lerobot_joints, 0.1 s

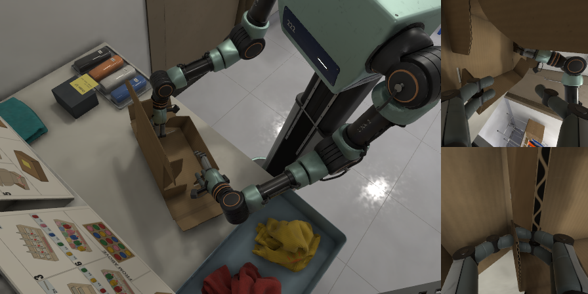R joints 1 4 76 14 -63 -96, 461 -229 24, 24 15 -96, -4 99 15, 0, tips 0 -9 129, 12 7 130, -12 7 130. L joints -3 -4 79 59 -82 79, 388 3 136, 1 -88 -47, 1 -47 88, 66, tips 0 43 142, 12 -41 143, -12 -40 143. Torso joints 921. Base. Camera 651 416 1080, -33 -40 -86, -88 45 12
{"right_j1.pos": 0.7, "right_j2.pos": 3.5, "right_j3.pos": 76.0, "right_j4.pos": 13.6, "right_j5.pos": -63.2, "right_j6.pos": -95.6, "right_grip.pos": 0, "right_thumb_x.pos": 0.0, "right_thumb_y.pos": -8.7, "right_thumb_z.pos": 128.6, "right_index_x.pos": 11.5, "right_index_y.pos": 6.7, "right_index_z.pos": 130.4, "right_middle_x.pos": -11.5, "right_middle_y.pos": 7.0, "right_middle_z.pos": 130.3, "left_j1.pos": -2.8, "left_j2.pos": -4.0, "left_j3.pos": 79.3, "left_j4.pos": 59.0, "left_j5.pos": -82.2, "left_j6.pos": 78.8, "left_grip.pos": 52, "left_thumb_x.pos": 0.0, "left_thumb_y.pos": 42.6, "left_thumb_z.pos": 142.2, "left_index_x.pos": 11.5, "left_index_y.pos": -41.4, "left_index_z.pos": 143.0, "left_middle_x.pos": -11.5, "left_middle_y.pos": -39.6, "left_middle_z.pos": 142.9, "t1.pos": 920.5, "forward.pos": 0.0, "left.pos": 0.0, "turn_left.pos": 0.0}

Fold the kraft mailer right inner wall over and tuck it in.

{"right_j1.pos": 1.0, "right_j2.pos": 3.6, "right_j3.pos": 75.3, "right_j4.pos": 14.0, "right_j5.pos": -63.0, "right_j6.pos": -95.9, "right_grip.pos": 0, "right_thumb_x.pos": 0.0, "right_thumb_y.pos": 1.3, "right_thumb_z.pos": 123.0, "right_index_x.pos": 11.5, "right_index_y.pos": -5.6, "right_index_z.pos": 120.5, "right_middle_x.pos": -11.5, "right_middle_y.pos": -1.4, "right_middle_z.pos": 125.8, "left_j1.pos": -0.9, "left_j2.pos": -4.2, "left_j3.pos": 76.3, "left_j4.pos": 58.9, "left_j5.pos": -81.5, "left_j6.pos": 78.0, "left_grip.pos": 53, "left_thumb_x.pos": 0.0, "left_thumb_y.pos": 42.8, "left_thumb_z.pos": 142.2, "left_index_x.pos": 11.5, "left_index_y.pos": -41.5, "left_index_z.pos": 142.9, "left_middle_x.pos": -11.5, "left_middle_y.pos": -41.9, "left_middle_z.pos": 143.5, "t1.pos": 920.2, "forward.pos": 0.0, "left.pos": -0.2, "turn_left.pos": 0.0}
